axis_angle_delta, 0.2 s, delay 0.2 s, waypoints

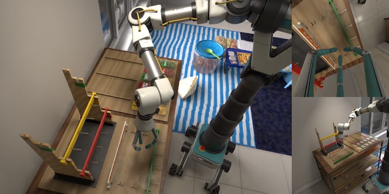R 508 -353 168, 16 5 -99, 67 73 15, 24, tips 0 -19 200, 16 9 200, -16 9 199. Base. Camera 863 -194 1020, -57 -25 -79, -45 89 4

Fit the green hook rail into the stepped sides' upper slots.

position: -1.4 5.1 -8.5; rotation: 0.07 0.23 0.97 3.1; gripper: 2.5; thumb: 0.0 0.0 0.0; index: 0.0 0.0 0.0; middle: 0.0 0.0 0.0
base: 0.0 -0.1 0.0
